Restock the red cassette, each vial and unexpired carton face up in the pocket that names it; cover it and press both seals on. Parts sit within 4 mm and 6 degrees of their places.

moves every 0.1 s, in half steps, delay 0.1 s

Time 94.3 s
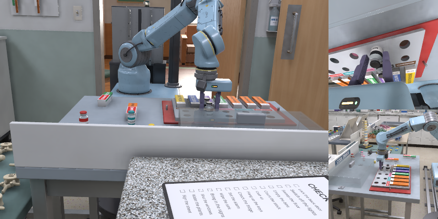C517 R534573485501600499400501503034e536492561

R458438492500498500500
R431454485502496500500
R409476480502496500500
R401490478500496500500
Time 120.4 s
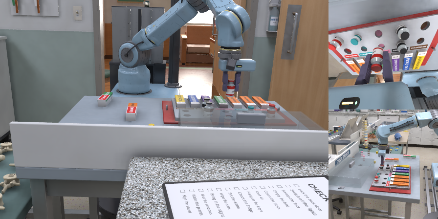C517 R554559490501600499400501492024e537488568

R603514524500498500500
R595530524500498500500
R583544521
R556548512500498498500
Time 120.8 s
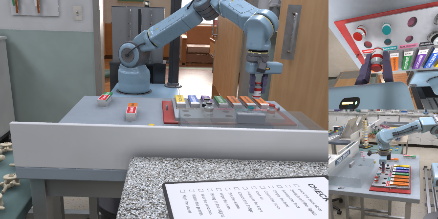C517 R576563496501600500400501491024e544496569

R526546505
R506528500
R500512500
hold
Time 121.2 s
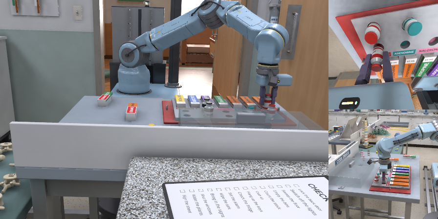C517 R584572498501600500401501490024e548503569

hold
hold
R500502500
R500506500
R500508500
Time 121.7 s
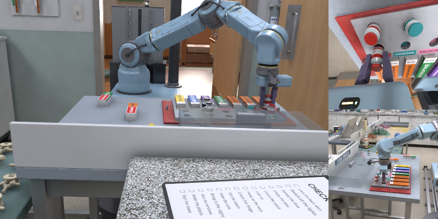C517 R584573498501600500401501490024e548503569

R500510500
R498510500
R500510500
R500510500
